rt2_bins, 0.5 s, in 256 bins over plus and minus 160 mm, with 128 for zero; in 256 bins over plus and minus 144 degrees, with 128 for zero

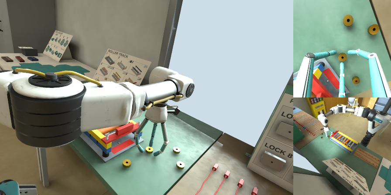R 586 -450 14, 1 0 -100, -77 -64 0, 46, tips 0 -29 200, 26 14 199, -26 14 199. Base. Camera 195 -814 453, 62 68 -38, 77 -61 16

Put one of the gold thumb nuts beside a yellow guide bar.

0 128 128 128 128 128 128 209 128 135 128 123 125 128 133 125 128 128 128 128
